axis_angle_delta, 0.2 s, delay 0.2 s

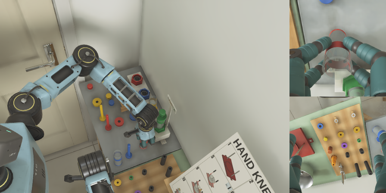R 284 29 282, 0 0 -100, 0 100 0, 112, tips 19 -66 131, 19 66 131, -19 66 131, -19 -66 131. L 464 277 74, 0 0 -100, -31 95 0, 15, tips 19 15 131, 19 -16 131, -19 -17 131, -19 16 131. Base. Camera 359 -248 1308, 9 51 -85, 100 -8 5

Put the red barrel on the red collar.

right position: 0.0 0.0 0.0; index: 0.0 0.0 0.0; middle: 0.0 0.0 0.0
left position: 0.0 1.3 4.0; rotation: 0.05 -0.26 0.96 1.6; gripper: 0.0; thumb: 0.0 -1.0 -0.4; index: 0.0 1.5 -0.6; middle: 0.0 1.5 -0.6; ring: 0.0 -1.5 -0.6
base: 0.0 0.0 0.0
